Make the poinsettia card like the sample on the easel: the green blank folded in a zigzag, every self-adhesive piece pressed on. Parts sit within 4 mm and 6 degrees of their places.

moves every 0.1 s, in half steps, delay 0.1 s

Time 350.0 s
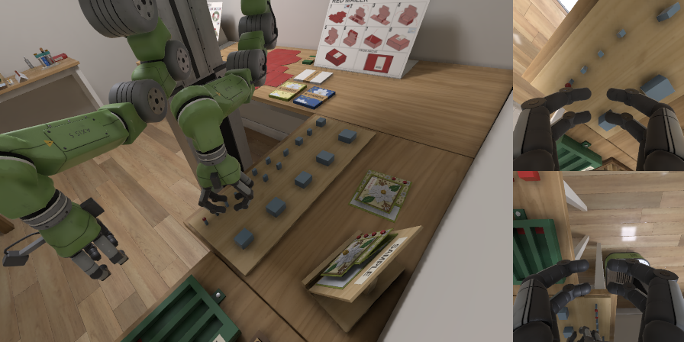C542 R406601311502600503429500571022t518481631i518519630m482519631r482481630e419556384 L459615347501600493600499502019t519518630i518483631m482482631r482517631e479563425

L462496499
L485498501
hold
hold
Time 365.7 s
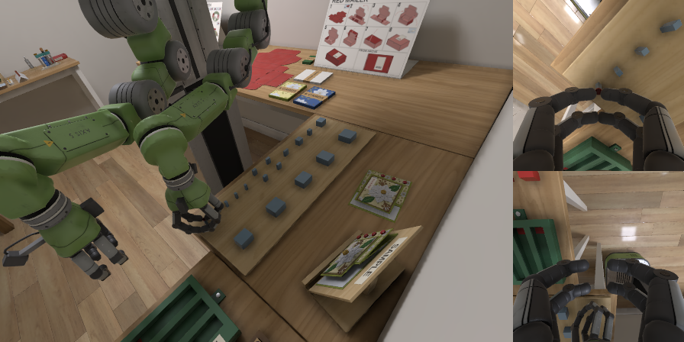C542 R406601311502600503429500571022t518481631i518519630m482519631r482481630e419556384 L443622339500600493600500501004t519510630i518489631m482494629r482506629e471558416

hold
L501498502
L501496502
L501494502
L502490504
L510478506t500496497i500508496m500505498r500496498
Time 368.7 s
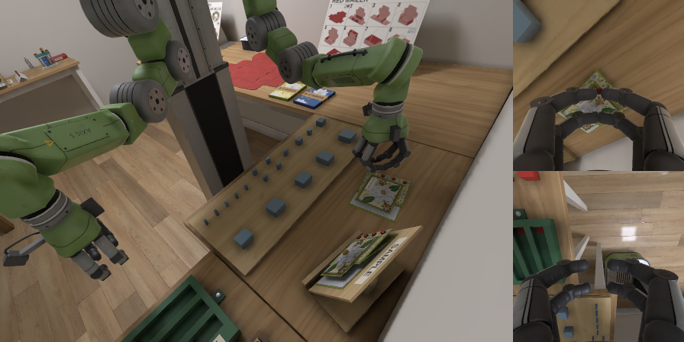C542 R406601311502600503429500571022t518481631i518519630m482519631r482481630e419556384 L556618366501600492599500512004t519510631i518490631m482494630r482506629e517571437

hold
L499502503
L499514503
L500526500
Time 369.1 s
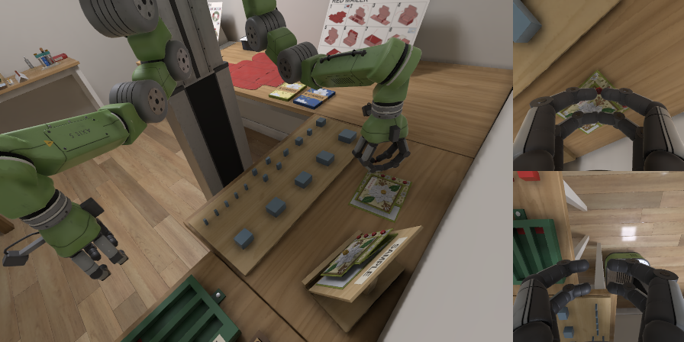C542 R406601311502600503429500571022t518481631i518519630m482519631r482481630e419556384 L556618366501600492599500512004t519510631i518490631m482494630r482506629e517571437

L500532500
L498530501
L499526503
L499520503t500497498i500505497m500503498r500497498
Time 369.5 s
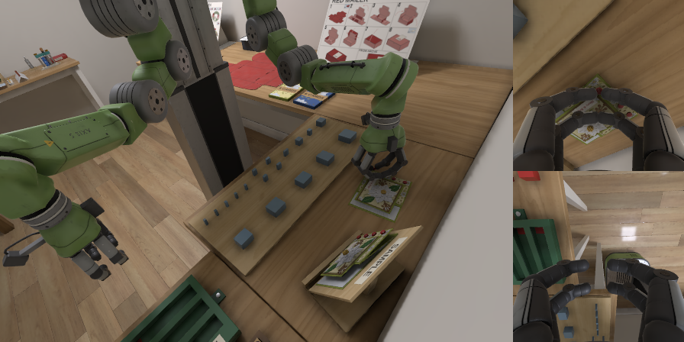C542 R406602311502600503429500571022t518481631i518519630m482519631r482481630e419556384 L555625366501600492599500512004t519510631i518490631m482494630r482506629e516573437

L499510503t500499499i500502499m500501499r500499499
Lt500501500i500499500m500499500r500501500
Lt500502500i500498500m500499500r500501500
Lt500503500i500497500m500498500r500502500
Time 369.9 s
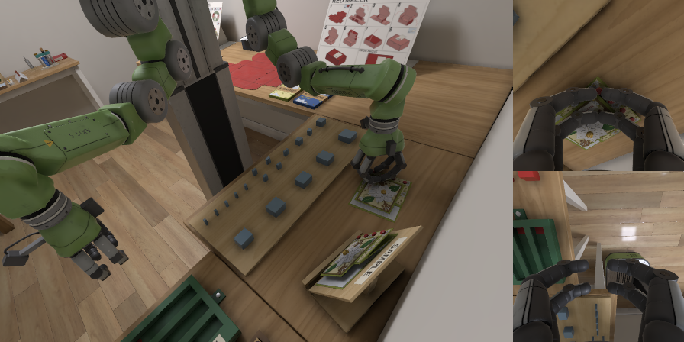C542 R406601311502600503429500571022t518481631i518519630m482519631r482481630e419556384 L555627366501600492599500512004t519511631i518490631m482493630r482507630e516574438

Lt500506500i500494500m500492500r500507500
Lm500491501r500508501
Lr500507501
hold
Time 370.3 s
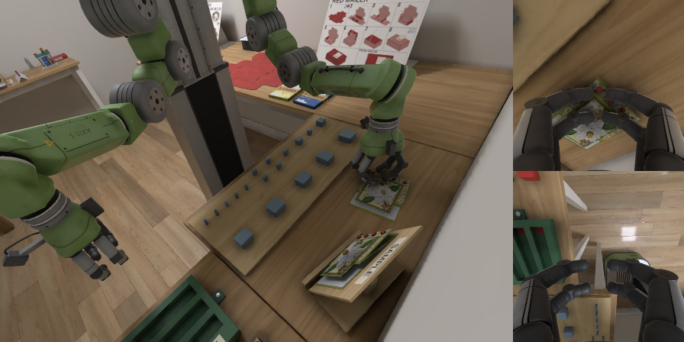C542 R406602311502600503429500571022t518481631i518519630m482519631r482481630e419556384 L555627366501600492599500512015t519516631i518485631m482486630r482513630e516574438

hold
Lr500501500
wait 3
L501496502
L501494502498500501500
L501492502496500500500
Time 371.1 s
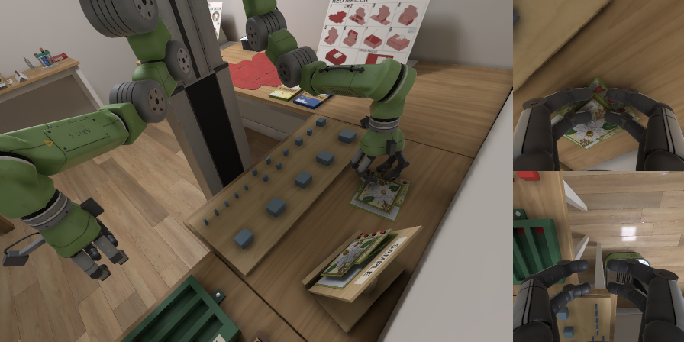C542 R406601311502600503429500571022t518481631i518519630m482519631r482481630e419556384 L556627366501600492599500512017t519517631i518484631m482484631r482516630e516574438

hold
hold
hold
Lt499494500i500505500m500505500r500495500
hold
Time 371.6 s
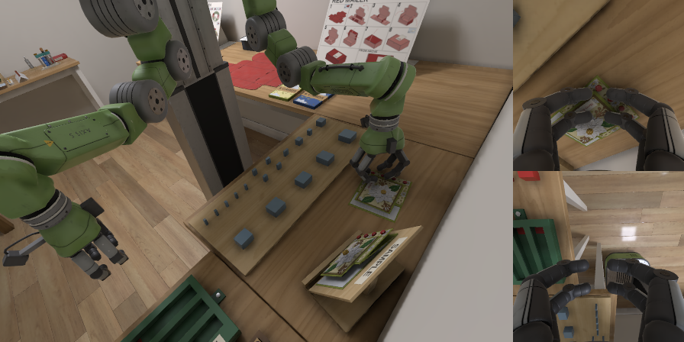C542 R406601311502600503429500571022t518481631i518519630m482519631r482481630e419556384 L556626366501599490599500512017t519517631i518484631m482484631r482516630e516574438

Li500505500m500505500
Lt500496500i500505500m500505500r500495500
Li500505500m500505500r500495500
Lt500497500i500505500m500505500r500495500
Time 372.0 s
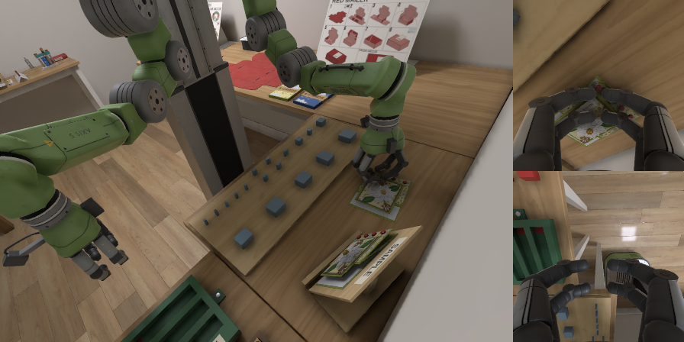C542 R406601311502600503429500571022t518481631i518519630m482519631r482481630e419556384 L556626366501599490599500512004t518510631i518490631m482490631r482510631e516574438

Lt500496500i500505500m500505500r500495500
Lt500496500r500496500
Lt500498500i500501500m500501500r500499500
Lt500498498i500505497m500505497r500496497
Lr500495497
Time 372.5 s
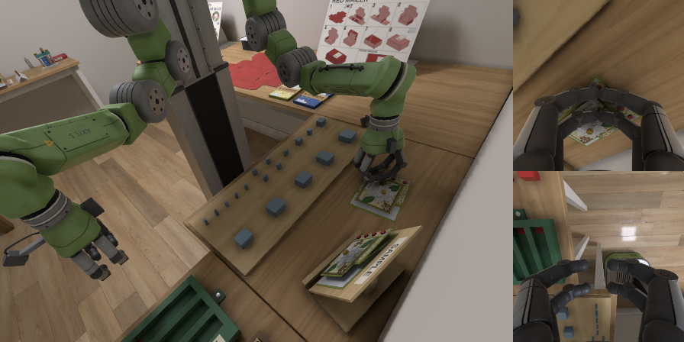C542 R406601311502600503429500571022t518481631i518519630m482519631r482481630e419556384 L556626366501599490599500512000t518507631i518494631m482494631r482506631e516574438

hold
L499502503
L499510503
L499514503i500504498
L497514504
L498516505t500496498i500506497m500508496r500493496
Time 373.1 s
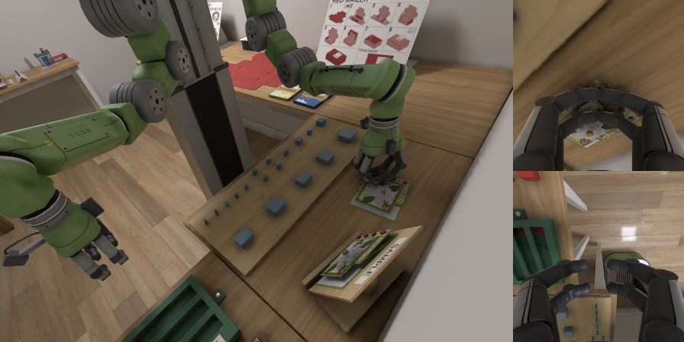C542 R406601311503600503429500571022t518481631i518519630m482519631r482481630e419556384 L556627366501599490599500512000t518507630i518495630m482494631r482506631e516574438

Li500507497
hold
hold
L498510505498500501500
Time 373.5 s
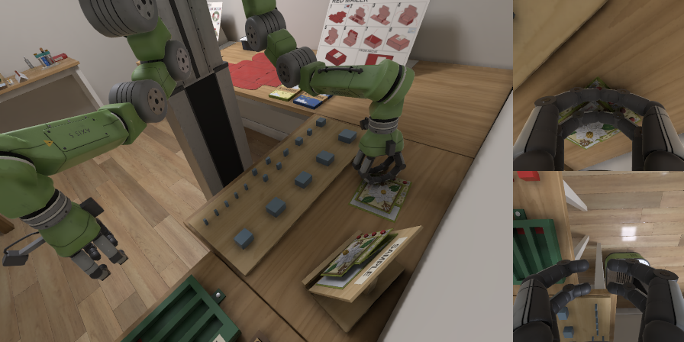C542 R406602311503600502429500571022t518481631i518519630m482519631r482481630e419556383 L556628366502599490599500512000t518507628i518495629m482495631r482506631e516574438

L499506503
L499502503
L499498503
L501496502t500496499
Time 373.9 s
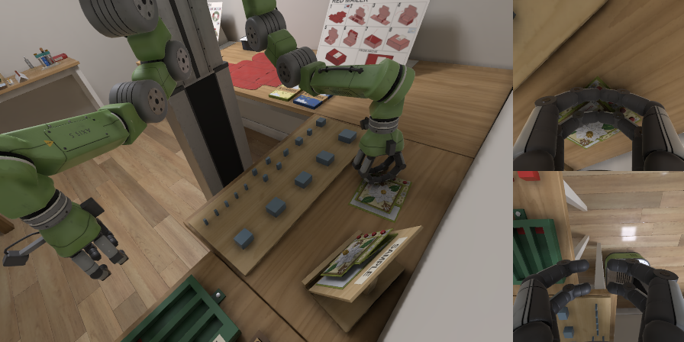C542 R406602311502600503429500570022t518481631i518519630m482519631r482481630e419556383 L556628366501599490599500512000t518507629i518495629m482495631r482506631e516574438

L501492502i500506497m500507496
L501480502t500500499i500501498m500502497r500497497
L501470497t500506500i500493500m500494499r500506499
L499476476500500500500t500511501i500487501m500488500r500512500
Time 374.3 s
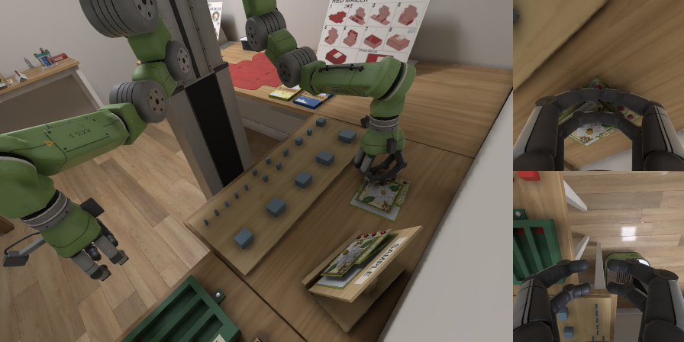C542 R406602311502600503429500571022t518481631i518519630m482519631r482481630e419556384 L556626366501599489599500512000t518507630i518495630m482494631r482506630e516574438

L498488452503500501500i500487501m500488500r500512501
L500494437504500500500m500491501
L501496436
L501500444502500499500
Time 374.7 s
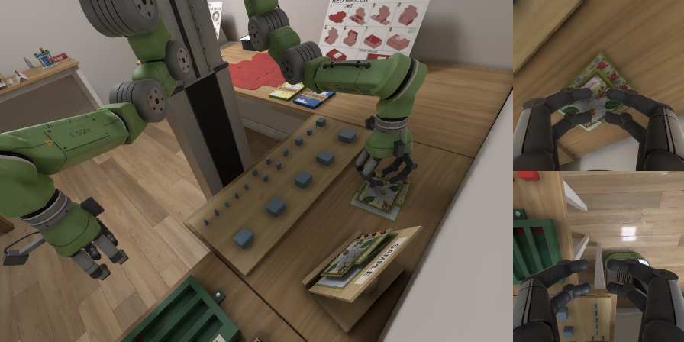C542 R406601311502600502429500571022t518481631i518519630m482519631r482481630e419556384 L556622357501600491599500512018t518518631i518483631m482483630r482517631e519568430

L500502455
L499508476500500500500
L500514496
L499510503
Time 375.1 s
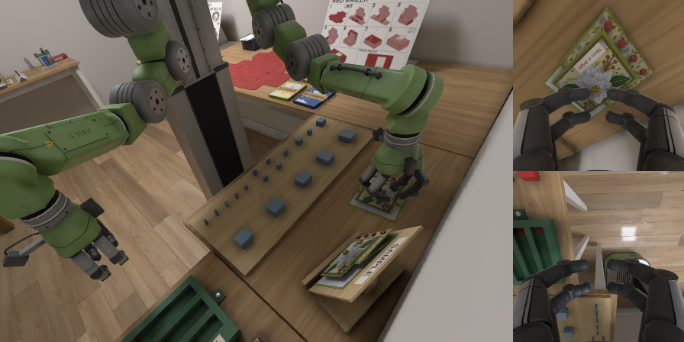C542 R406602311502600503429500571022t518481631i518519630m482519631r482481630e419556384 L556624346501600493599500512021t518518631i518481631m482482631r482519631e521562420

hold
hold
L501498502
hold
L504498503
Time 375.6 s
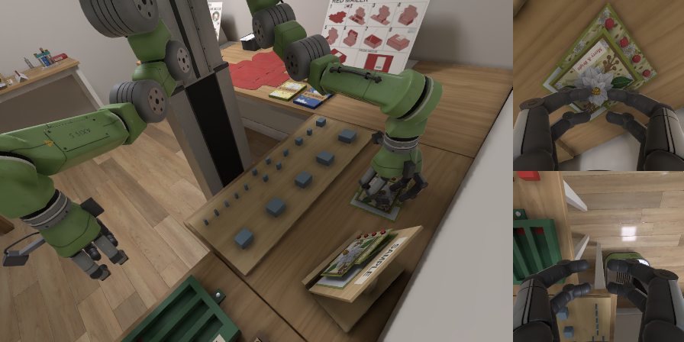C542 R406601311502600503429500571022t518481631i518519630m482519631r482481630e419556384 L556625346501600493599500512021t518518631i518481631m482482631r482519631e521562420

L506498504
L507498505
L507500505
hold
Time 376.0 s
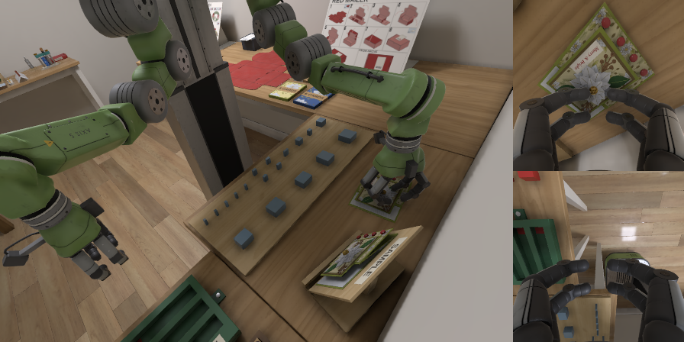C542 R406601311502600503429500571022t518481631i518519630m482519631r482481630e419556384 L557625347501600493599500512021t518518631i518481631m482482631r482519631e522562420

hold
L494498501
L488498499
L489498501
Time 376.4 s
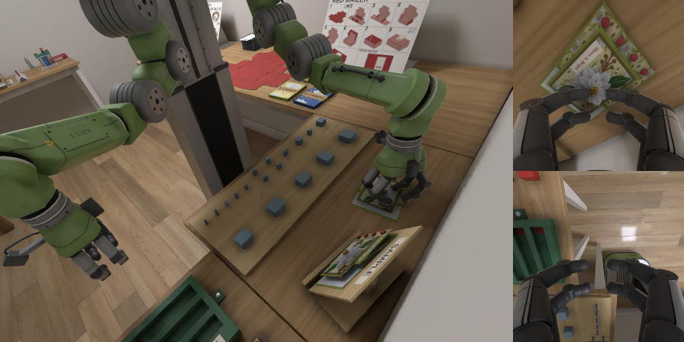C542 R406602311502600503429500571022t518481631i518519630m482519631r482481630e419556384 L557625347501600493599500512021t518518631i518481631m482482631r482519631e522562420

hold
hold
hold
L502482504t500505500i500496500m500495500r500504500
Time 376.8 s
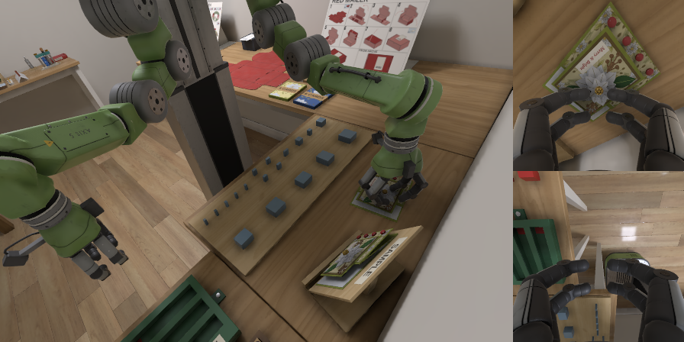C542 R406601311502600503429500571022t518481631i518519630m482519631r482481630e419556384 L556625346501600493599500512021t518518631i518481631m482482631r482519631e521562420

L499466507t500510500i500490500m500490500r500510500
L497450521t500515502i500485503m500485503r500515503
L495442538t500515507i500484508m500484508r500516508e492506524
L493432553t500511507e496510531
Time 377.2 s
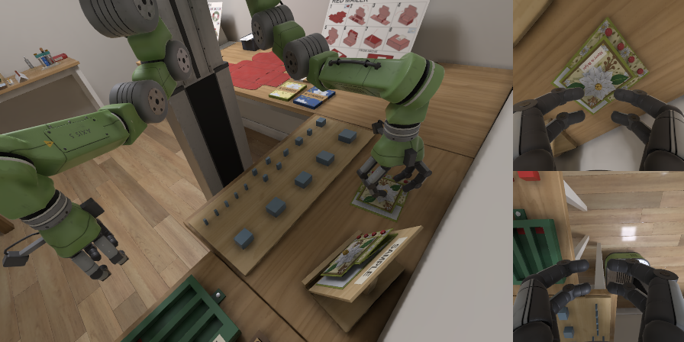C542 R406602311502600503429500571022t518481631i518519630m482519631r482481630e419556384 L555617349501600493599500512043t518530632i518471632m482471632r482529632e520562422

L494430559
L494442550
L496462536
L498480519
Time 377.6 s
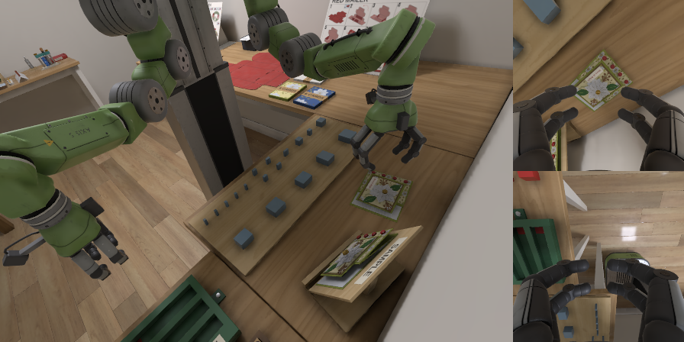C542 R406601311503600502429500570022t518481631i518519630m482519631r482481630e419556384 L554604359502600492599499512060t518538638i518462639m482462639r482538639e518563430

hold
hold
hold
L488488515
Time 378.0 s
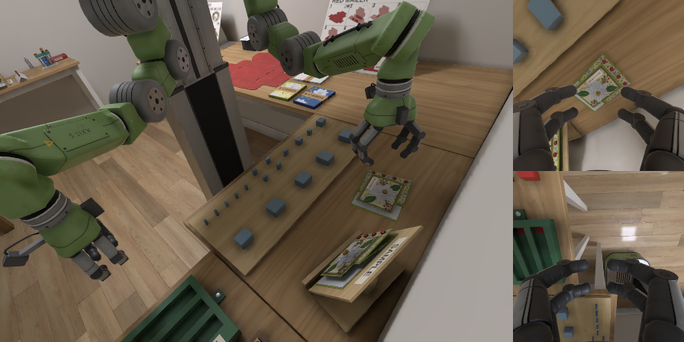C542 R406602311502600503429500570022t518481631i518519630m482519631r482481630e419556384 L554603361501600493599500512060t518538638i518462639m482462639r482538639e518562431

L473478527
L455466543
L441456557
L433450563
